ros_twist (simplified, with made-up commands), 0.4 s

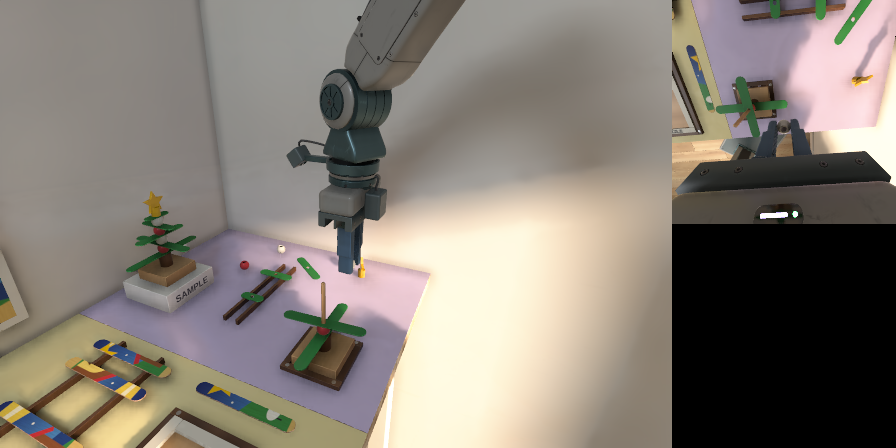R 563 47 132, 1 1 -100, 62 -79 0, 18. Camera 167 274 392, 81 -42 -40, -46 -89 1

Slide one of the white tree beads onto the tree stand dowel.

twist: {linear: {x: -0.052, y: 0.120, z: 0.059}, angular: {x: 0.00, y: 0.01, z: -0.41}}
gripper: {position: 0.000}
